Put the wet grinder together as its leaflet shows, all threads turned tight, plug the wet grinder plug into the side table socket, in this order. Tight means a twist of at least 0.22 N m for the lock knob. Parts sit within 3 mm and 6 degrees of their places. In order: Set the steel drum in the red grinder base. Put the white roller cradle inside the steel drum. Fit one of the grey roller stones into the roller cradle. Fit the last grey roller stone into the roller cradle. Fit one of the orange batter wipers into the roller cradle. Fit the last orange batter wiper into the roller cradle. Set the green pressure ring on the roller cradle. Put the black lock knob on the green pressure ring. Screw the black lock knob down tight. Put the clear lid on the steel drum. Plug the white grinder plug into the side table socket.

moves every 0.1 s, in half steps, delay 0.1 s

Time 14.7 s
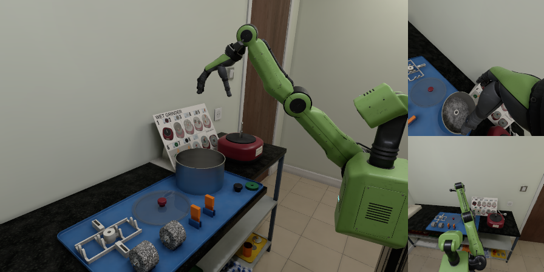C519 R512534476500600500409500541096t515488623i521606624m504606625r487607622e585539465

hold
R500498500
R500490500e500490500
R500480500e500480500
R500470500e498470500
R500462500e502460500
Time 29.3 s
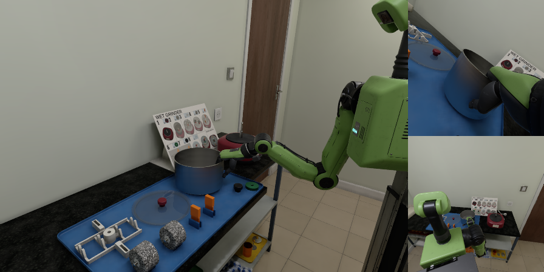C519 R524622487471595509409469528000t516531625i521544623m506546622r487549621e628615473

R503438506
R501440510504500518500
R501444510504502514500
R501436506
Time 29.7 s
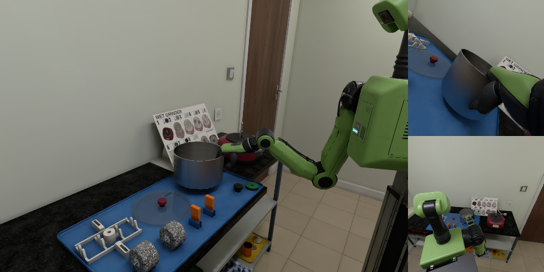C519 R524615487466594510410465526000t516530625i521544623m506546622r488549621e626615474

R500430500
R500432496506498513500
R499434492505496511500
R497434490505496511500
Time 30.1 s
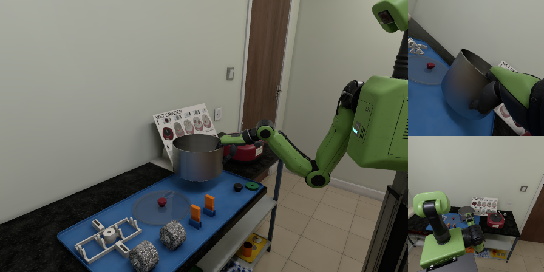C519 R523605486467594511410465526000t516530625i521544623m506545622r488549621e620613474

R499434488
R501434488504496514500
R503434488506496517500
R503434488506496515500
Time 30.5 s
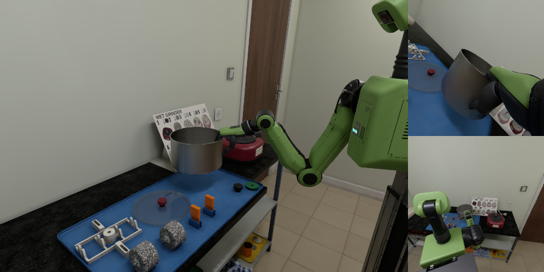C519 R521595483467594511409466523000t516530625i521544623m506545622r488549621e611611472

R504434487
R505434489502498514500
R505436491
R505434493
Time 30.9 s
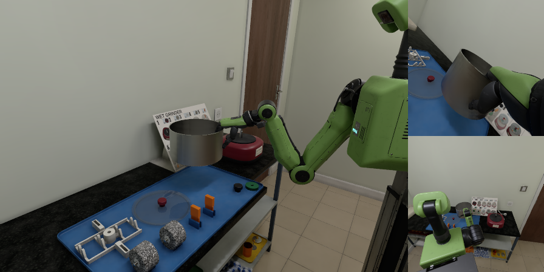C519 R521585481467594510409465522000t516530625i521544623m506545622r488549621e602608471

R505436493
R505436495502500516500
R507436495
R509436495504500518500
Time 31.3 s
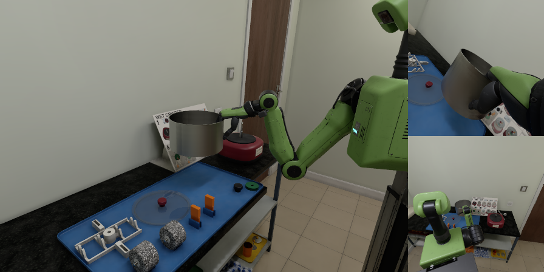C519 R521575480466594509409465522000t516530625i521544623m506545622r488549621e594604471

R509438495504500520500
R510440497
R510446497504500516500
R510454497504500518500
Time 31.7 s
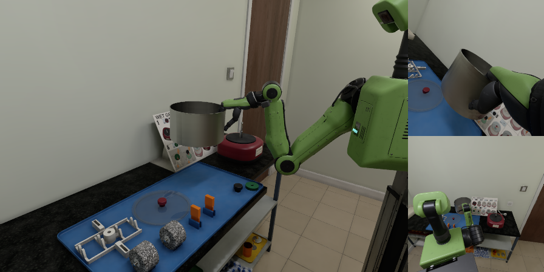C519 R522567479464593510410462521000t516530625i521544623m506545622r488549621e587599472

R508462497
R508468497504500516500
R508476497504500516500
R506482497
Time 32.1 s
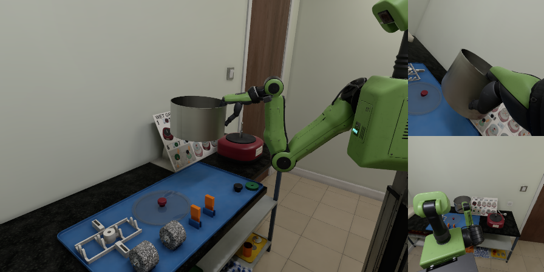C519 R522562479462592510410461521000t516530625i521544623m506545622r488549621e583596472

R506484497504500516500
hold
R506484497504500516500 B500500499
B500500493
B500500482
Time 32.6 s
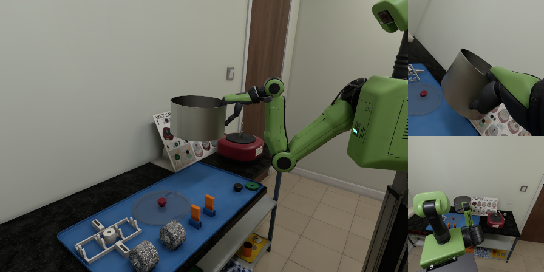C519 R522562479461592510411460520000t516530625i521544623m506545622r488549621e584596472

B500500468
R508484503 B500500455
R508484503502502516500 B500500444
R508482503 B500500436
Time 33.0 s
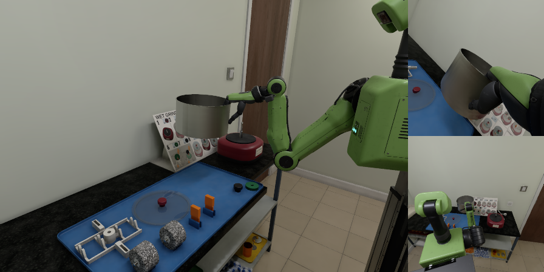C519 R528562489462592514413460527000t516530625i521544623m506546622r488549622e589596477

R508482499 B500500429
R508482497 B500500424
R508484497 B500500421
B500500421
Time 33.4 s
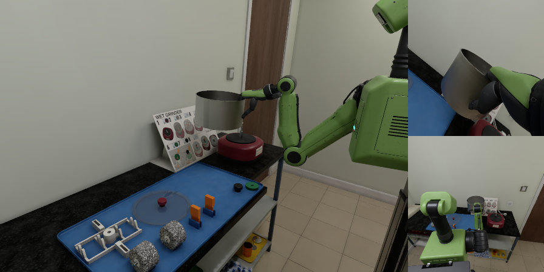C519 R546561511465591521420459545000t516530625i521544623m506545622r488549622e603596488

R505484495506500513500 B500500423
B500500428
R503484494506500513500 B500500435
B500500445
